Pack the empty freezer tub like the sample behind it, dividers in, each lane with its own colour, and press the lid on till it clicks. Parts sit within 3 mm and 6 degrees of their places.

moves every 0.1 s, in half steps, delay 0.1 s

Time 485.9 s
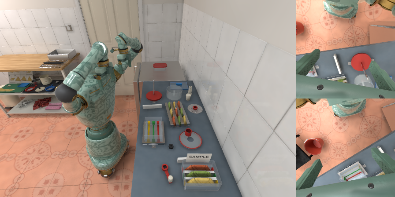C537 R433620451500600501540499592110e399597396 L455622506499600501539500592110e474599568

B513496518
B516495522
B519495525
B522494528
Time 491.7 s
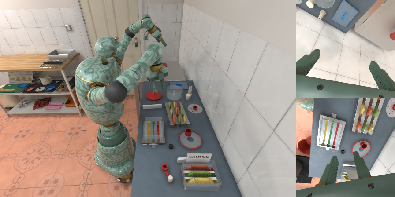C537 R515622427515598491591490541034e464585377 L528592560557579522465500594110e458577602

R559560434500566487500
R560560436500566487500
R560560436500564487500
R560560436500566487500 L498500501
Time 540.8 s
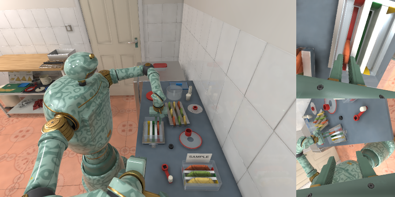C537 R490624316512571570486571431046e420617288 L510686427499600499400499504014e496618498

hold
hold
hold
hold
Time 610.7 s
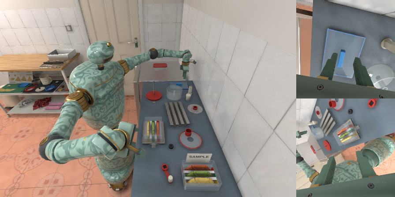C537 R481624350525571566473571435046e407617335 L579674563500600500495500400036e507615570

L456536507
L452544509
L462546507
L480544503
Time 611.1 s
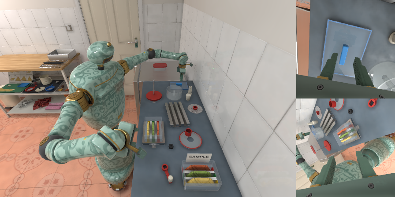C537 R481624350525571566473571435046e407617335 L570682564500600500495500400036e499619579

L492544501
L498544501
L500538500
L500528500500500500464
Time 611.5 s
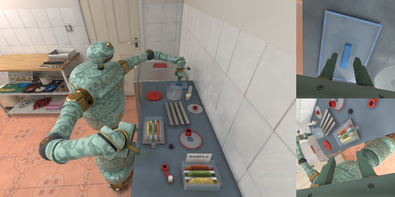C537 R481624350525571566473571435046e407617335 L569691564500600500495500400036e499621580

L498514501
hold
L498500501
L500500500
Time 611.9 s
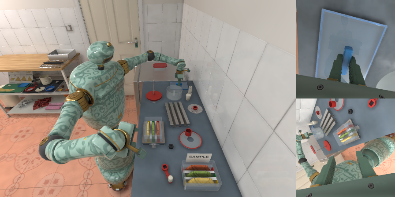C537 R481624350525571566473571435046e407617335 L569695564500600500495500400015e499623579

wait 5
L500496500
L500478500
L497452499
L497418499
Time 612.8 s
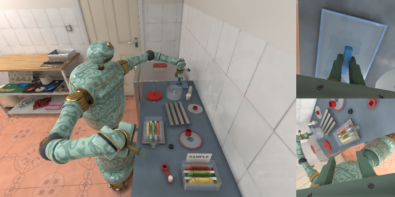C537 R481624350525571566473571435046e407617335 L569692564500600500495500400015e499622579

L495394493500502500500
L483394466500510500500
L468412433501520502500
Re502500499 L454446402501528502500e497476499
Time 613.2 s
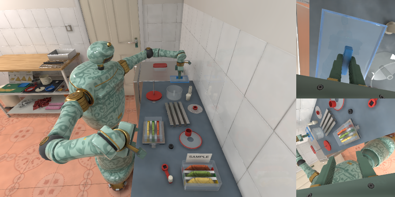C537 R481624350525571566473571435046e407617335 L567672560501600500490500400015e497617581

L448476383501534502500e504480492
L445492375500536500500
L445496375500536500500
L443496376498536501500
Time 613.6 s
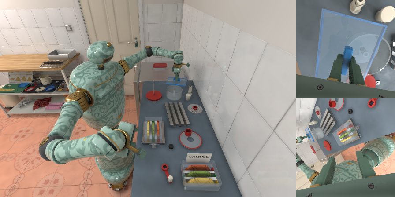C537 R481624350525571566473571435046e407617335 L556667536501600501467501406015e497613580

L443496376498536501500
L444496373499536503500
L444498373499538503500
L444498373498538501500e542478432
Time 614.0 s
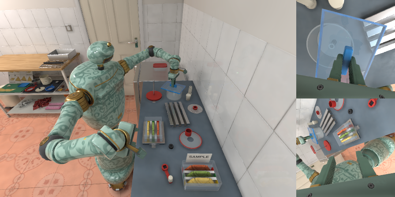C537 R481624350525571566473571435046e407617335 L545666510500600501444501417015e504610572

L442498374498536501500
L442498374500536500500
L444500373500536500500
L444500373498536501500
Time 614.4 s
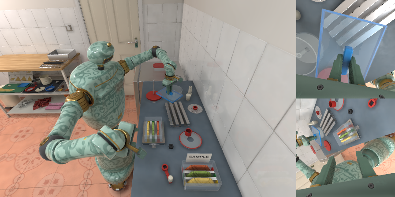C537 R481624350525571566473571435046e408617335 L534666484500600501424501435015e513606556

L444500373498536501500
L442502374498536501500
L444504373498536501500
L444506373498536501500
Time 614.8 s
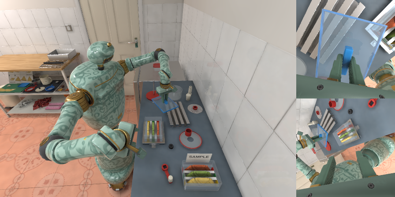C537 R481624350525571566473571434046e408617335 L522666458500600501410501457015e519604533

L444506373498538501500
L442508374498538501500
L443510376498536501500
L447510381497534499500
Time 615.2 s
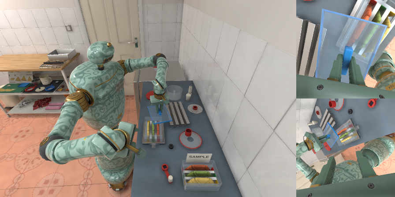C537 R481624350525571566473571435046e408617335 L511668432500600501402500482015e518604507

L452508390497530499500
L462506418498524501500
L476504449498516501500
L487502477
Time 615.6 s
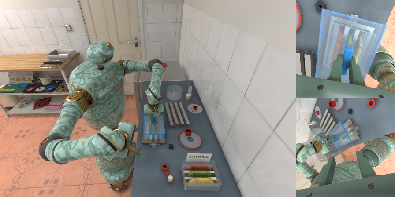C537 R481624350525571566473571435046e408617335 L502669412500600501400500501015e509606485

hold
L497500499
hold
L499500503
L500504517498500501500
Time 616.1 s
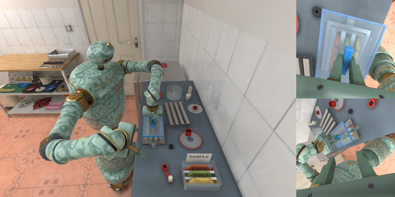C537 R481624350525571566473571435046e408617335 L501670410500600500400500503015e508607483

L501510532
L503516537499500503500
L501518532
L500516517
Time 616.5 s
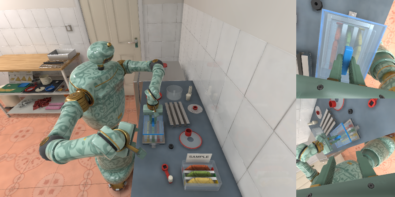C537 R481624350525571566473571435046e408617335 L502672416499600499400499503015e511607488

L500514506
L501512502
L500512500
L498514501
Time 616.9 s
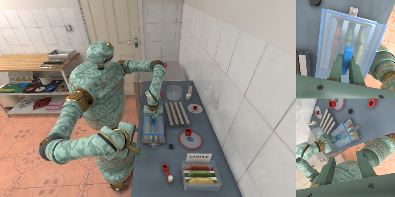C537 R481624350525571566473571435046e408617335 L502676418499600499400499503015e513609490

L498514501
hold
hold
hold
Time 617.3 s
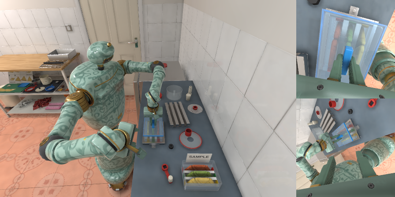C537 R481624350525571566473571435046e408617335 L502678418499600500400499503015e513611489

L500506500
L500512500
L500518500
L500522500
L500526500
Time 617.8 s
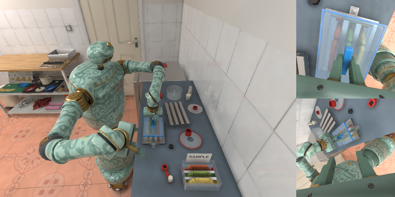C537 R481623350525571566473571435046e408617335 L502678418499600500400499503015e512611489

L500528500
hold
L500526500
L500518500
L500510500
L500502500
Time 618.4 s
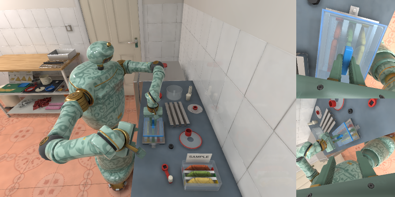C537 R481624350525571566473571435046e408617335 L501678418499600500400499503015e513611489

L500494500
L500488500
L498484501
L498486501
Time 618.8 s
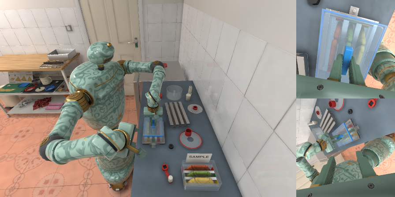C537 R481624350525571566473571435046e408617335 L502677417499600500400499503015e513610489

hold
hold
hold
L499504503
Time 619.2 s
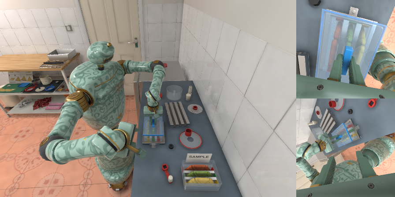C537 R481624350525571566473571435046e408617335 L502676417499600500400499503015e512610489

L499510503
L498510501
L498504501500500500513
hold
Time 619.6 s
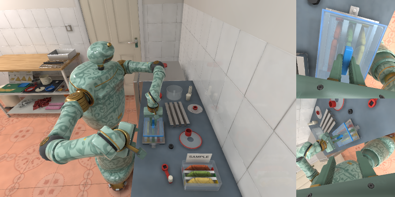C537 R481624350525571566473571435046e408617335 L502678417499600500400499503020e513611489

hold
L500500500
L500496500500500500509
L498476501
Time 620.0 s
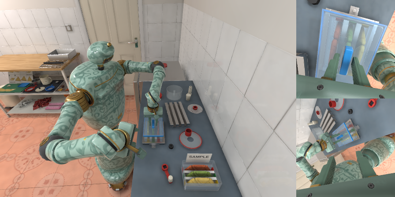C537 R481624350525571566473571435046e408617335 L502678418499600500400499503037e513611489

L498450501500500500517
L499420503
L501404502500500500506
L498416501
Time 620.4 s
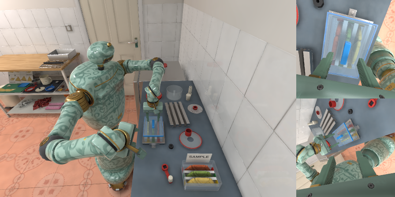C537 R481624350525571566473571435046e408617335 L502666418499600499400499503060e512605490

L498444501
L498472501
hold
hold
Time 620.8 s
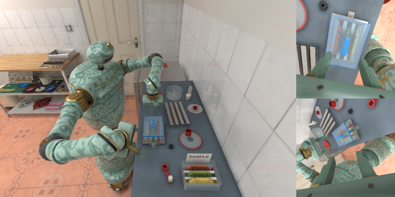C537 R481624350525571566473571435046e408617335 L501656418499600500400499503060e509598491

hold
L500500500
hold
hold
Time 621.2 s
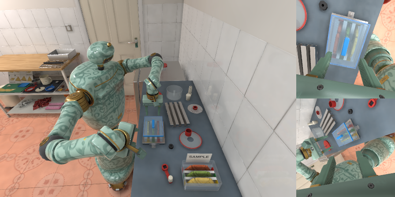C537 R481624350525571566473571435046e408617335 L502656417499600500400499503060e509597490

hold
hold
hold
hold
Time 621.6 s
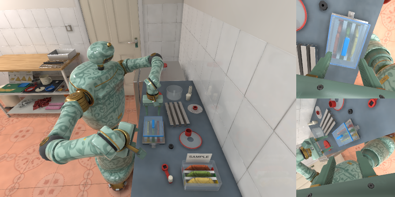C537 R481624350525571566473571435046e408617335 L502656417499600500400499503060e509598490

done
